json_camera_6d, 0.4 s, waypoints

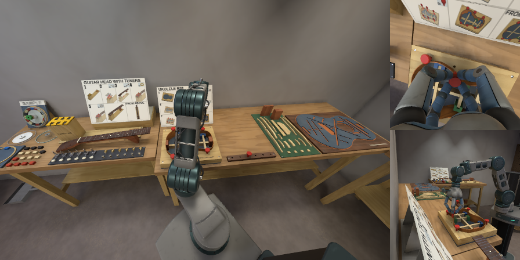R -44 -44 871, -19 65 73, 88 44 -16, 23, tips 0 -19 156, 20 0 156, 0 23 157, -22 0 157. Base. Head -37 43. Camera 693, 0 -73 -68
{"arm": {"position": [-0.044, -0.044, 0.871], "rotation": [0.428, -0.618, 0.660, 0.883, 0.440, -0.161], "gripper": 0.023, "thumb": [0.000, -0.019, 0.156], "index": [0.020, 0.000, 0.156], "middle": [0.000, 0.023, 0.157], "ring": [-0.022, 0.000, 0.157]}, "base": [0.000, 0.000, 0.000], "head": [-0.650, 0.752]}

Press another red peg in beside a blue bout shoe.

{"arm": {"position": [-0.056, -0.035, 0.887], "rotation": [0.424, -0.623, 0.657, 0.884, 0.443, -0.151], "gripper": 0.008, "thumb": [0.000, -0.003, 0.148], "index": [-0.007, 0.002, 0.140], "middle": [-0.001, -0.006, 0.140], "ring": [0.005, 0.002, 0.141]}, "base": [0.000, 0.000, 0.000], "head": [-0.650, 0.752]}
